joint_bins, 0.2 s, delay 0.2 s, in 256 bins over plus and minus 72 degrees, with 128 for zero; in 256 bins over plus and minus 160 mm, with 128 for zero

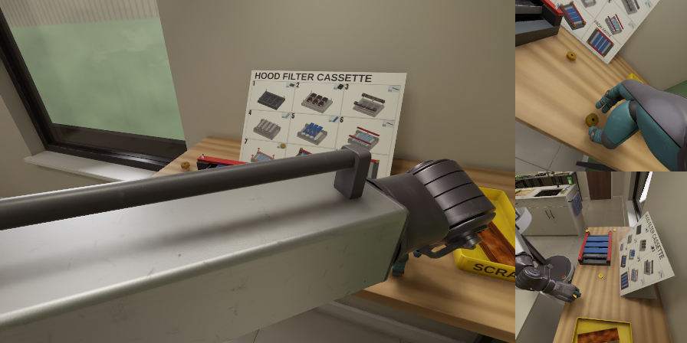R joints 60 83 289 28 -56 -50, 537 -690 42, 0 -1 -100, 94 -34 1, 36, tips 14 22 122, 24 73 123, 6 73 123, -9 32 78, -18 32 70. Torso joints 710. Base. Camera 173 -515 425, 85 13 -50, 12 -99 -6

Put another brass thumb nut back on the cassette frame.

128 127 130 128 129 127 61 127 134 128 128 126 128 128 123 128 128 128 128 128 128 128 128 128 128 128
